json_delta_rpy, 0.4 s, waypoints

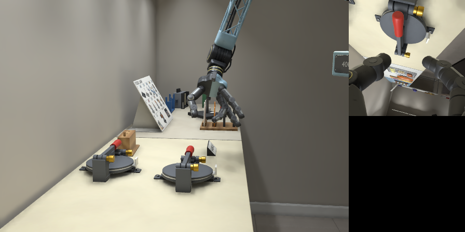R 513 -369 1097, 45 50 -74, -86 47 -21, 50, tips 0 -38 176, 30 123 159, 0 36 178, -30 124 157. Camera 1141 933 1345, -36 -92 -17, -93 36 0

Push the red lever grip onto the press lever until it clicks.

{"done": true}
